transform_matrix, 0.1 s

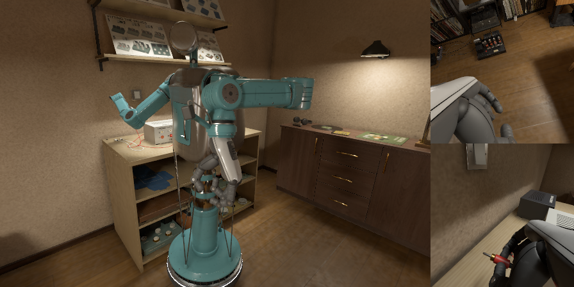R 252 -713 989, 17 -52 -83, -95 -30 -1, 1, tips 18 35 105, 19 56 107, 6 45 63. L 336 593 1028, 43 -32 -84, 38 -78 50, 12, tips 17 -28 106, 17 -66 108, 6 -44 74. Base. Camera 538 953 1276, -51 -81 -29, -85 53 1
right matrix: 0.246 -0.954 0.170 0.252 -0.798 -0.299 -0.523 -0.713 0.550 -0.007 -0.835 0.989; gripper: 0.001; thumb: 0.018 0.035 0.105; index: 0.019 0.056 0.107; middle: 0.006 0.045 0.063
left matrix: 0.819 0.377 0.432 0.336 0.531 -0.783 -0.325 0.593 0.216 0.496 -0.841 1.028; gripper: 0.012; thumb: 0.017 -0.028 0.106; index: 0.017 -0.066 0.108; middle: 0.006 -0.044 0.074
base: 0.000 0.000 0.000

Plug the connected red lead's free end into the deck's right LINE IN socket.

right matrix: 0.246 -0.955 0.168 0.259 -0.799 -0.298 -0.522 -0.692 0.548 -0.005 -0.836 1.016; gripper: 0.000; thumb: 0.020 0.050 0.098; index: 0.022 0.041 0.099; middle: 0.006 0.045 0.062
left matrix: 0.820 0.376 0.432 0.336 0.531 -0.782 -0.326 0.593 0.216 0.497 -0.841 1.028; thumb: 0.017 -0.028 0.107; middle: 0.006 -0.044 0.073
